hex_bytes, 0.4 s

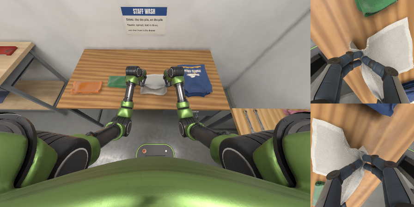R 101 717 548, 0 100 5, 47 5 -88, 0, tips 0 -8 143, 12 9 145, -12 9 144. L -104 717 552, 0 100 6, 49 -5 87, 0, tips 0 8 142, 12 -8 144, -12 -8 145. Base. Head 0 63. Camera 1663, 0 89 45, 100 0 0

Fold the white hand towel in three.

70A9B855D833826793FFF80080080080080080080080080070662E5687D783084EFFF800800800800800800800800800800800800800800
